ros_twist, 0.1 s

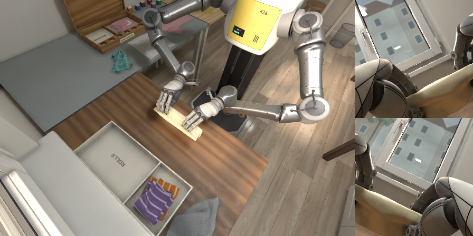R 714 -49 115, 68 24 -70, 72 0 69, 9, tips 17 40 133, 25 65 135, 7 65 135, -11 61 132. L 713 66 114, 67 -24 -70, -72 0 -69, 8, tips 17 -40 133, 25 -65 135, 6 -63 134, -11 -63 131. Base. Camera 1082 261 774, -46 -31 -83, -63 77 6

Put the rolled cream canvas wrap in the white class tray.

right_twist: {linear: {x: 0.000, y: 0.000, z: 0.000}, angular: {x: 0.00, y: 0.00, z: 0.00}}
right_gripper: {position: 0.000}
right_thumb: {thumb_x: 0.000, thumb_y: 0.000, thumb_z: 0.000}
right_index: {index_x: 0.000, index_y: 0.000, index_z: 0.000}
right_middle: {middle_x: 0.000, middle_y: 0.000, middle_z: 0.000}
right_ring: {ring_x: 0.000, ring_y: 0.000, ring_z: 0.000}
left_twist: {linear: {x: 0.004, y: 0.002, z: -0.002}, angular: {x: 0.00, y: 0.00, z: 0.00}}
left_gripper: {position: 0.000}
left_thumb: {thumb_x: 0.000, thumb_y: 0.000, thumb_z: 0.000}
left_index: {index_x: 0.000, index_y: 0.000, index_z: 0.000}
left_middle: {middle_x: 0.000, middle_y: 0.000, middle_z: 0.000}
left_ring: {ring_x: 0.000, ring_y: 0.000, ring_z: 0.000}
cmd_vel: {linear: {x: 0.000, y: 0.000}, angular: {z: 0.00}}
